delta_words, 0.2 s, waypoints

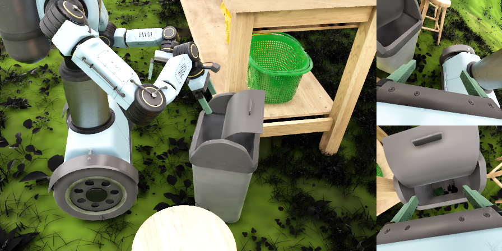R 91 805 1079, 45 89 -9, -20 0 -98, 110. L -94 860 1298, -12 55 -83, -98 -19 2, 110. Camera 1360, 1 65 76, 100 -1 0

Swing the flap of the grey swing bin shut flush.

R right 20 up 9 near 3 tipright 2
